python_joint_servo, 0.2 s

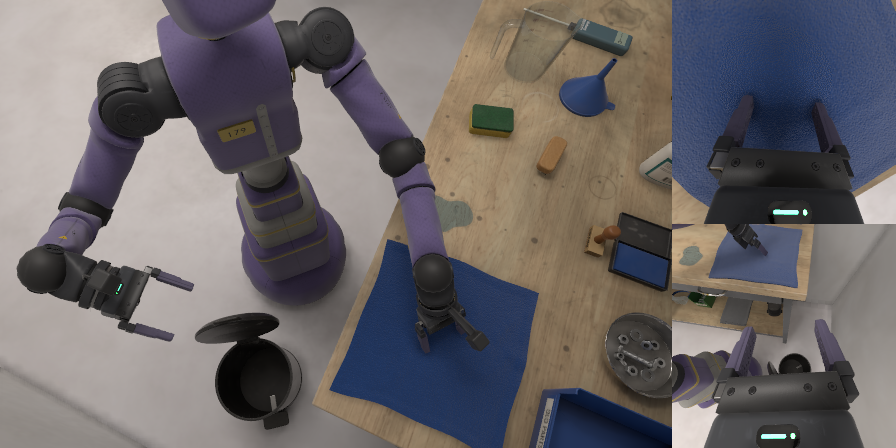R joints 17 44 19 118 -88 83 -37, 364 -201 1110, 54 72 -45, 83 -54 13, 68. L joints 55 23 -40 57 -149 63 24, 544 208 918, 54 5 -84, 9 -100 0, 68. Torso joints 418. Camera 548 -5 1723, -34 12 -93, 36 93 -1
right.servo_j([0.298, 0.765, 0.335, 2.059, -1.537, 1.444, -0.654])
right.gripper.move(0.068)
left.servo_j([0.961, 0.408, -0.690, 0.988, -2.602, 1.094, 0.411])
left.gripper.move(0.068)
torso.move(0.418)

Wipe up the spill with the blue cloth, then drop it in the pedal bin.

left.servo_j([0.962, 0.406, -0.690, 0.981, -2.601, 1.089, 0.408])
